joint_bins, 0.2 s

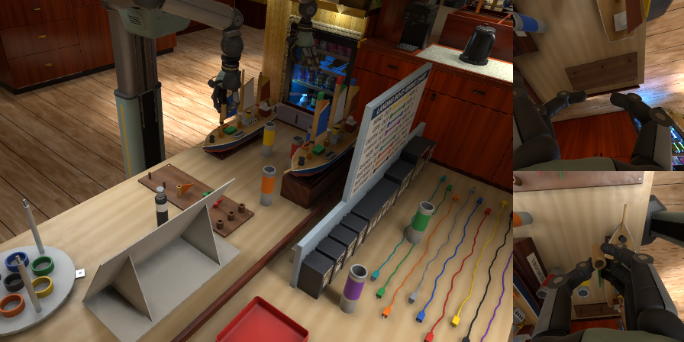R joints 106 31 -116 102 -71 12 -14, 514 -172 1086, -5 -1 -100, -99 11 5, 0, tips 0 -9 144, 23 12 147, 0 7 146, -23 7 146. L joints 118 38 -129 91 -68 21 115, 582 292 1142, 0 0 -100, -90 43 0, 32, tips 0 26 129, 23 -103 129, 0 -24 131, -23 -103 129. Torso joints 902. Base. Camera 1236 -1260 1726, -38 72 -57, 86 51 7

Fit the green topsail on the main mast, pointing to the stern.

140 108 129 127 130 142 146 0 128 128 128 128 128 128 128 128 128 128 128 128 128 128 128 128 128 128 128 64 128 128 128 128 128 128 128 128 128 128 128 128 129 128 128 128
